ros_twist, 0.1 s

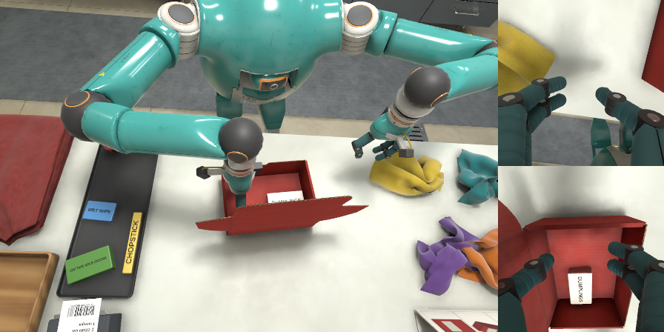R 485 -119 121, 1 1 -100, -100 -3 -1, 63, tips 0 -41 146, 12 39 147, -12 39 147. L 416 226 136, 5 0 -100, -1 -100 0, 34, tips 0 26 145, 12 -25 146, -12 -25 147. Base. Camera 714 -163 742, -42 11 -90, 11 99 7

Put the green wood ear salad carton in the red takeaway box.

right_twist: {linear: {x: -0.034, y: -0.263, z: 0.022}, angular: {x: 0.01, y: -0.01, z: 0.15}}
right_gripper: {position: 0.080}
right_thumb: {thumb_x: 0.000, thumb_y: 0.000, thumb_z: 0.000}
right_index: {index_x: 0.000, index_y: 0.000, index_z: 0.000}
right_middle: {middle_x: 0.000, middle_y: 0.000, middle_z: 0.000}
left_twist: {linear: {x: 0.000, y: 0.000, z: 0.000}, angular: {x: 0.00, y: 0.00, z: 0.00}}
left_gripper: {position: 0.034}
left_thumb: {thumb_x: 0.000, thumb_y: 0.000, thumb_z: 0.000}
left_index: {index_x: 0.000, index_y: 0.000, index_z: 0.000}
left_middle: {middle_x: 0.000, middle_y: 0.000, middle_z: 0.000}
cmd_vel: {linear: {x: 0.000, y: 0.000}, angular: {z: 0.00}}
